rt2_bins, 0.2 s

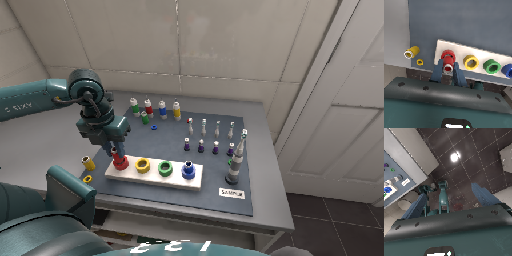R 395 -271 341, 0 0 -100, 0 -100 0, 110. L 286 389 94, 1 0 -100, 34 -94 1, 24. Base. Head 29 42. Camera 103 40 485, 65 36 -67, 48 -88 0

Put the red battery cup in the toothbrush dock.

0 128 128 128 128 128 128 0 129 128 122 128 128 128 255 128 128 128 128 128
